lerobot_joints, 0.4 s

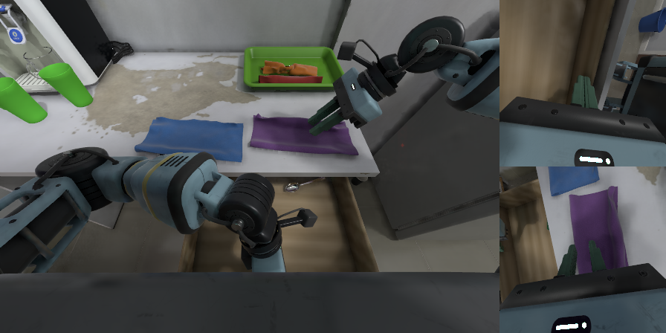R joints 128 52 -89 103 -67 64 -40, 543 -156 196, 3 57 -82, 100 -6 0, 24. L joints 102 14 -89 123 -91 73 20, 231 -62 75, -47 -31 -83, -87 -1 50, 0. Torso joints 243. Base. Head 0 57. Camera 232 0 501, 54 0 -84, 0 -100 0
{"right_j1.pos": 128.1, "right_j2.pos": 51.9, "right_j3.pos": -89.1, "right_j4.pos": 103.0, "right_j5.pos": -67.0, "right_j6.pos": 64.0, "right_j7.pos": -40.4, "right_grip.pos": 22, "left_j1.pos": 101.6, "left_j2.pos": 13.8, "left_j3.pos": -88.8, "left_j4.pos": 122.6, "left_j5.pos": -90.9, "left_j6.pos": 72.6, "left_j7.pos": 20.2, "left_grip.pos": 0, "t1.pos": 243.2, "forward.pos": 0.0, "left.pos": 0.0, "turn_left.pos": 0.0, "pan.pos": -0.1, "tilt.pos": 57.4}

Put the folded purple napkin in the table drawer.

{"right_j1.pos": 127.9, "right_j2.pos": 49.6, "right_j3.pos": -88.3, "right_j4.pos": 99.2, "right_j5.pos": -65.4, "right_j6.pos": 67.8, "right_j7.pos": -46.9, "right_grip.pos": 31, "left_j1.pos": 104.5, "left_j2.pos": 13.9, "left_j3.pos": -85.3, "left_j4.pos": 121.1, "left_j5.pos": -86.8, "left_j6.pos": 74.7, "left_j7.pos": 19.2, "left_grip.pos": 31, "t1.pos": 243.3, "forward.pos": 0.1, "left.pos": 0.0, "turn_left.pos": 0.0, "pan.pos": -0.2, "tilt.pos": 57.2}
